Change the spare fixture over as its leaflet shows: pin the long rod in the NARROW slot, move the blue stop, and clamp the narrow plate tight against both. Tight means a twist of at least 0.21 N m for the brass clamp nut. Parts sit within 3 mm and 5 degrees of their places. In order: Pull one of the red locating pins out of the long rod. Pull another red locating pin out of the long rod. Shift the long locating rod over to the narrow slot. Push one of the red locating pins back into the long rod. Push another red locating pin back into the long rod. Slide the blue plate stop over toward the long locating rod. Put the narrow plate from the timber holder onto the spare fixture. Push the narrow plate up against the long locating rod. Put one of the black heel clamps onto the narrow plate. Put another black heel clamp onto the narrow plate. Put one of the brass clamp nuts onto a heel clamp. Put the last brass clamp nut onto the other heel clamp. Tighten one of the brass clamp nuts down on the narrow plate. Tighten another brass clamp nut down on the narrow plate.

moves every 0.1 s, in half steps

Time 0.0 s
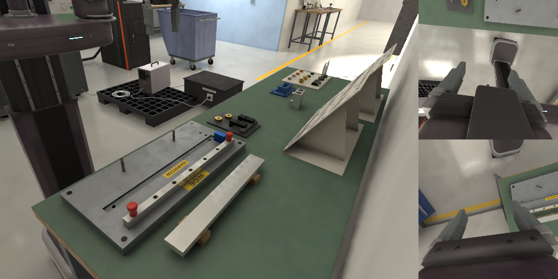C532 R391535343500600500567500575094e363435389 L467539470500600500433500425094e423430484

R498498501 L498498501
B504502501
B513508505
R503500501 L503500501 B525517509
B536524513
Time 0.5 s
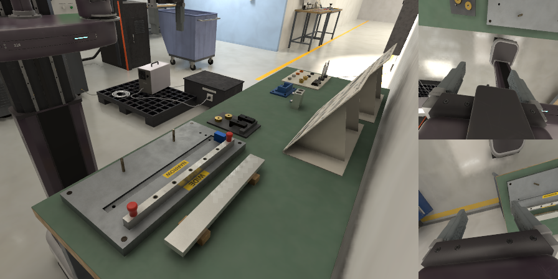C532 R400535343501600500565499576094e370435388 L474538470501600500435500424094e429430484

B544529515
B549532517
B549532517
B546530516
B538525514
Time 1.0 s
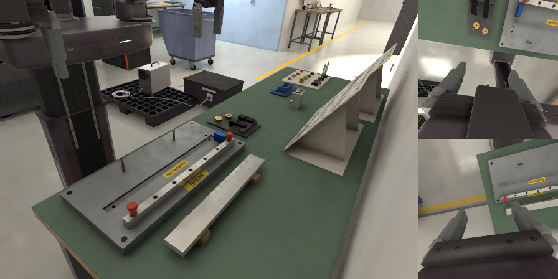C532 R440536341500600500561500580094e404435384 L506539473500600500440500420094e457430484

B527518510
B515510506
hold
hold
hold
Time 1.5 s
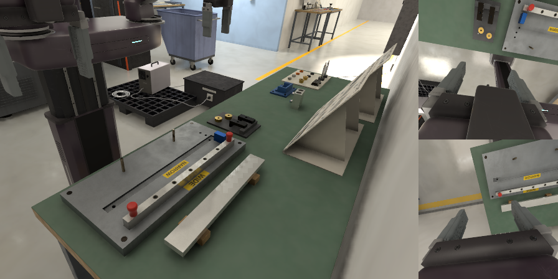C532 R447535341500600500559500580094e414434384 L511539474500600500441500419094e465429485

hold
hold
hold
hold
hold
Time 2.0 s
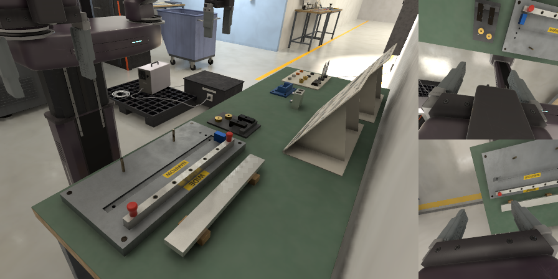C532 R448536341500600500559500580094e415435383 L512539474500600500441500419094e466430484

hold
hold
R500502500 L500502500
R501514502e500514500 L500514500e500514500
R501528502e500530500 L501528502e498530501
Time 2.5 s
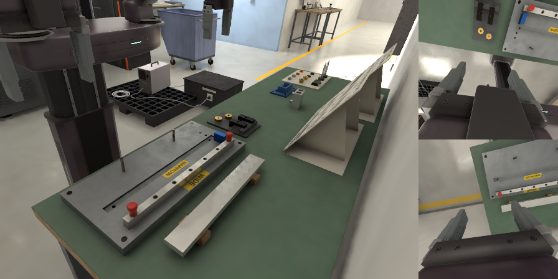C532 R448537341500600500559500580094e415436383 L511540474500600500441500419094e467431484

R499540502e500542500 L499540502e500540500
R496550501e503546497 L496550501e508546498
R496550501e503546497 L496550501e506546498
R498546501e501544498 L498546501e504544499
R498540501e500542500 L499542502e500542500
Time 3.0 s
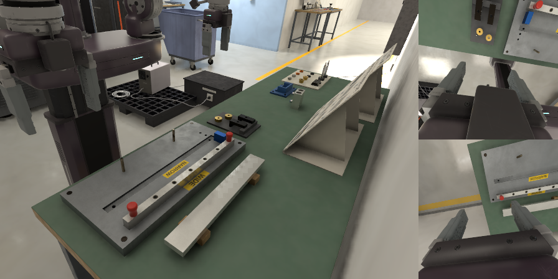C532 R448551341500600500559500580094e415448383 L511554474500600500441500419094e468442484

R499536502e499540502 L499538502e498542501
R499538502e499542502 L499538502e498542501
R499542502e500544500 L498542501e500544500
R498542501e500544500 L498542501e500544500
R498536501e497540503 L498534501e494542502
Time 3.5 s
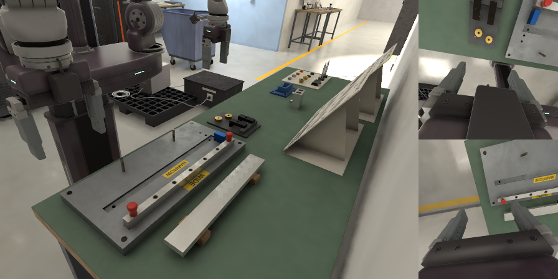C532 R448562341500600500559500580094e415459383 L511565474500600500441500419094e468454484

R498522501e495532505 L498522501e488534503
hold
L497500503
hold
hold
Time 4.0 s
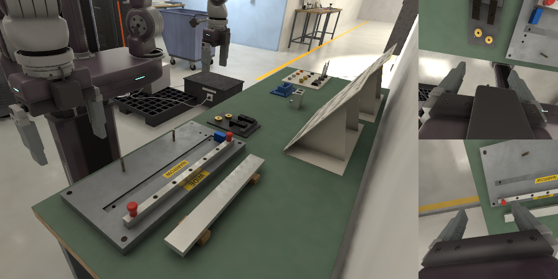C532 R447564341500600500559500580094e415463383 L511567474500600500441500419094e466458484

hold
R505500503500484500496 L503500482500516500496
R511500503500466500487 L508502462500534500487
R522510504500448500500 L516508437500552500500
R530524504500432500491 L520520417500568500491
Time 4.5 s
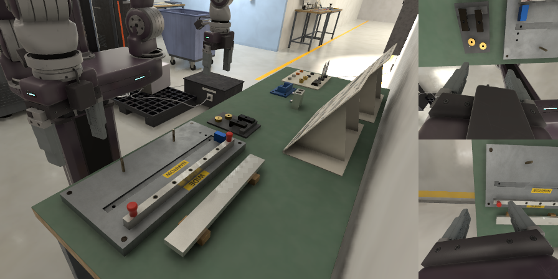C532 R450565341500600500540500592081e417464383 L513568466500600500424500434081e469459481

R534542503500424500500 L524536408498578501500
R532554503500424500491 L524548408498578501491
R531560506499424498500 L522552409498576499500
R531560506499424498492 L520554409498578499492
R531560506499424498500 L520554409496578499500
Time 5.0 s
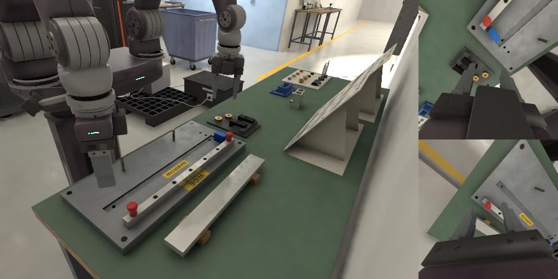C532 R460581342500600500463500593055e427472377 L520582439500600501400500507055e484468465

R531560506500424500492 L522554409496578501492
R529560506500428500500 L521552413498574499500
R526558505499436498500 L518550424498566499500
R516548504499458498500 L511542449498544499500
R507532504499480498500 L506530476498520499500
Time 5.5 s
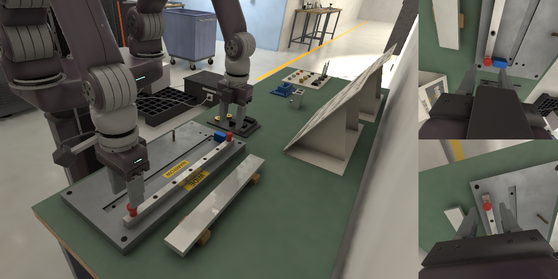C532 R467596343499600500421499561047e437482371 L524595420499600501419499558047e492482450

R501514504 L500514494498508499500
R499502502
hold
hold
R498500501500500500500
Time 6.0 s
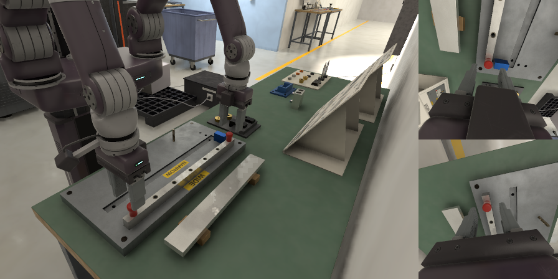C532 R467597343500600500420500560047e437483371 L524597420500600500420500560047e493483449

hold
R499498502
L499496502
hold
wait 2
R502506499500498500489 L498506499500498500489
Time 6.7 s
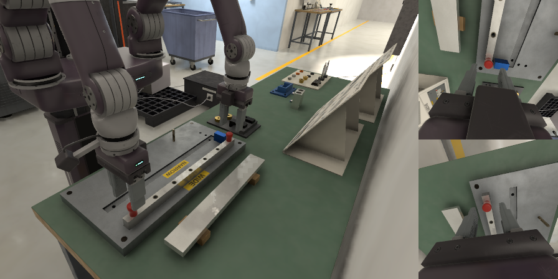C532 R467597343500600500420500559047e437483371 L524596420500600500420500560047e493483449

R506512500 L495516497
R504522501 L495528497
R501528502 L498536501
R498524501 L499532502
R500516500 L497522503
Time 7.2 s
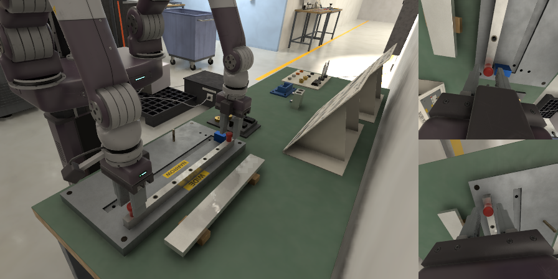C532 R468603343500600500419499559036e440488369 L524604419500600501419499559036e495488446

R499506502 L498508501
hold
R499498502 L499498502
R500498500499500498464 L499498502498498501464
hold
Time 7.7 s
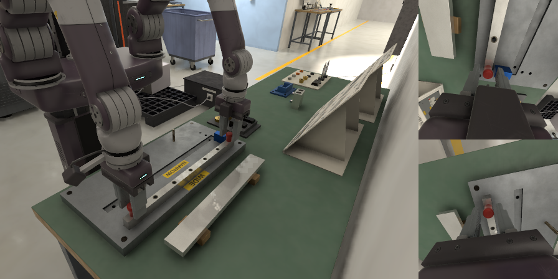C532 R468604343500600500419500559036e440488368 L523605419500600500419500559036e496489446

L501498502500500500500
hold
L498498501
hold
hold
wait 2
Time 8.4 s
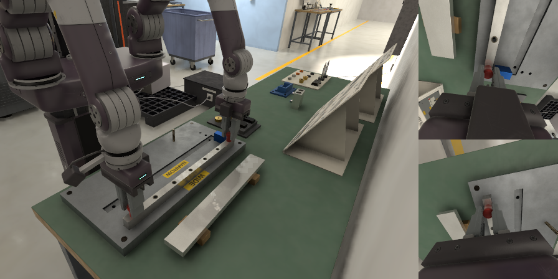C532 R468604343500600500419500559021e440488368 L524605419500600500419500558020e496489446

R499486502 L499486502
R499470502 L499470502
R499452502 L499452502
R498442501 L499444502
R498446501 L499446502
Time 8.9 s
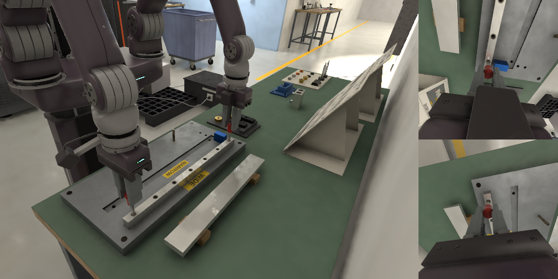C532 R468594343501600500419501559021e437483371 L523595420500600500419500558020e493483449

R504460505 L495458497
R518486528 L480486472
R536508552 L465510450
R542512561 L458512441
R539504556500500500500 L460504447
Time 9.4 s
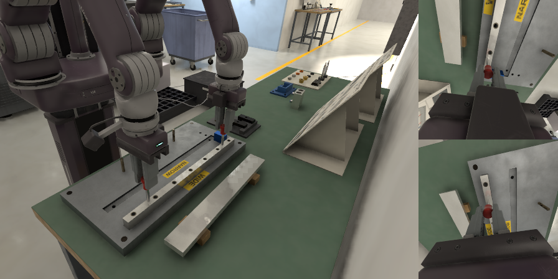C532 R475592351500600500419500559021e440481377 L518593411500600501419499558020e488482445

R520498536 L474498468
hold
R499498502 L496498501
hold
hold
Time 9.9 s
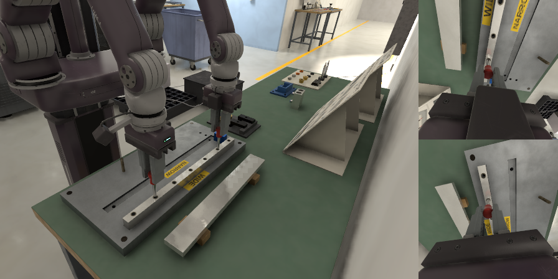C532 R478592356500600500419500559021e442481380 L514593406500600500419500558020e486483443

hold
R499496502
hold
hold
R499498502
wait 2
R499500502 L499500502
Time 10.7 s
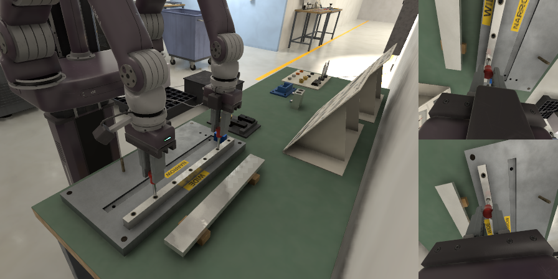C532 R478592356500600500419500559021e441480380 L514593406500600500419500558020e486483443

R499504502 L497502503
R499506502 L497506503
R499506502 L499506502
R499508502 L498508501
R499508502 L498508501
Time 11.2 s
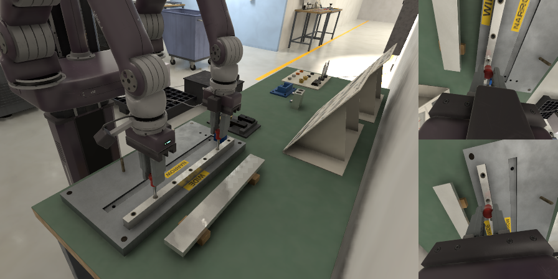C532 R478595356500600500419500559021e442482379 L514596407499600500419499558020e487484442

hold
L501500502
hold
hold
R498510501 L498508501
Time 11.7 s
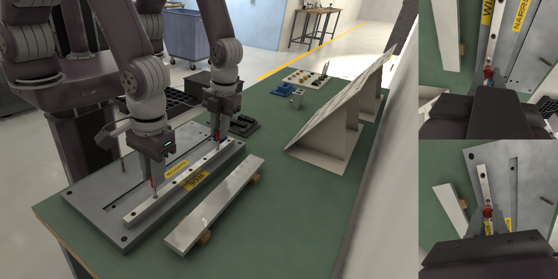C532 R478595356500600500419500559021e443482379 L514596407499600500419500558020e487484442

R498520501 L498518501
R499524502 L498524501
R499520502 L499522502
R499514502 L499514502
R497506503500500500516 L499504502499500498516
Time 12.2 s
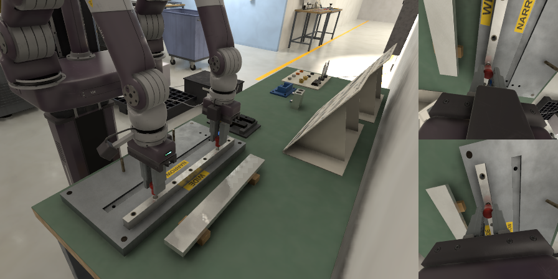C532 R478601356500600500419500559021e445486378 L514602407500600500419500558020e489488440

hold
R498498501
hold
hold
R499498502
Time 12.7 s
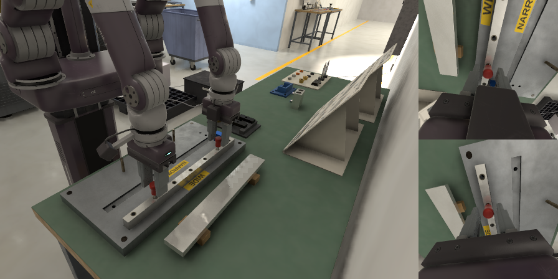C532 R478601356500600500419500559037e445486378 L514602407500600500419500558036e488488440

hold
hold
hold
R494510493 L505510509
R487522485 L511524518
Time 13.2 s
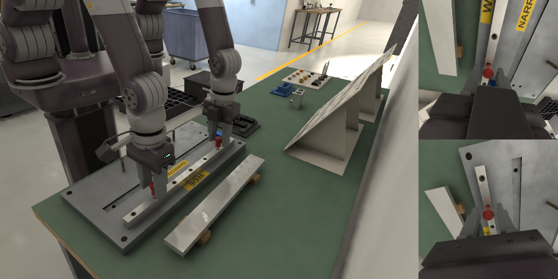C532 R477602355500600500419500559037e445487377 L514602407500600500419500558036e489488440

R481534476 L515536525
R478540473 L519540530
R481536476 L516536529
R484528482 L513528523
R489514491 L506514513
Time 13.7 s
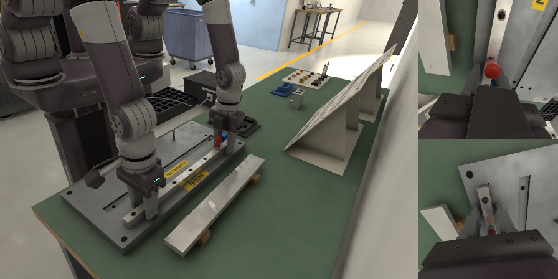C532 R472612349500600500419500559037e446493370 L519613414500600500419500558036e495494440

hold
hold
R499496502500500500464 L499498502500500500464
hold
R500498500
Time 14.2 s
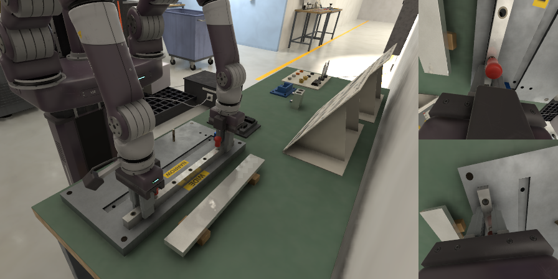C532 R472612349500600500419500559019e446494370 L519613414500600500419500558019e495495440

hold
hold
hold
R498484501 L500484500
R498468501 L500468500
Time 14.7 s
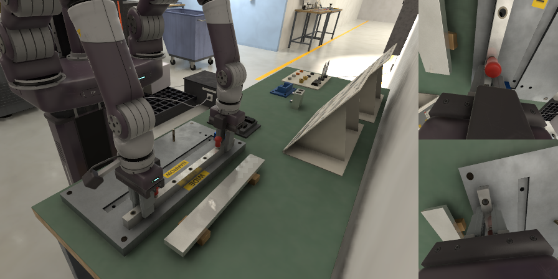C532 R472610348500600500419500559019e445493370 L520611414500600500419500559019e495494441

R499448502 L499448502
R495438505 L495438505
R485448513 L483448513
R469468523 L467466524
R450480537 L450480535
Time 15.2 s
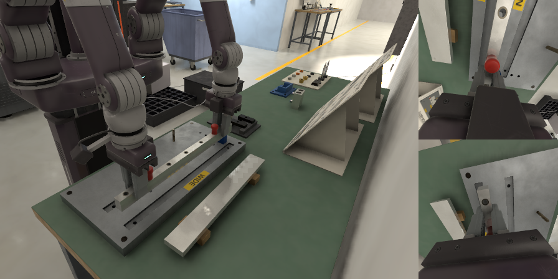C532 R468599352500600500419500559019e440483374 L515600417500600500419500558019e490484445

R436490545 L436492545
R440500544 L441500542
R455510533 L457510531
R478526517 L477526515
R495538505 L493540504
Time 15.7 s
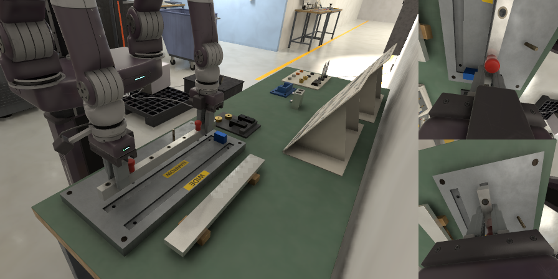C532 R457601360500600500419500559019e436480376 L504603425500600500419500559019e486482447

R501538502 L500538500
R501526502 L500526500
R499510502 L498512501
R497500505
hold
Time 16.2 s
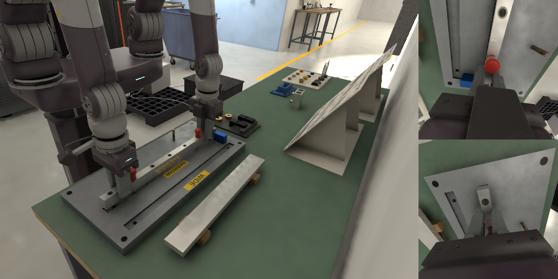C532 R457608360500600500419500559019e439485374 L504609425500600500419500559019e488486444

hold
hold
R502502501 L500502500
R502508501 L501506502
R501508504 L501506502
